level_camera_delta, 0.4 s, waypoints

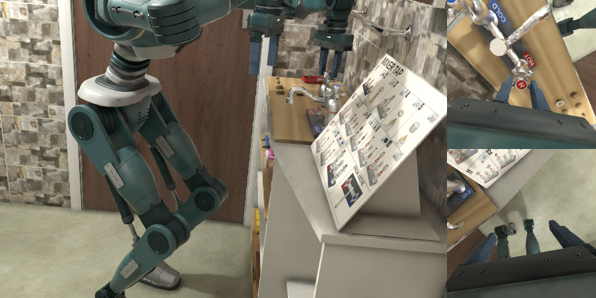R 111 235 1096, 0 100 0, -42 0 -91, 110. L 338 306 1387, 0 100 0, -64 0 77, 36. Base. Camera 1204, 3 38 92, 100 -7 0

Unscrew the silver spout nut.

L500481494500490500508 B500500500
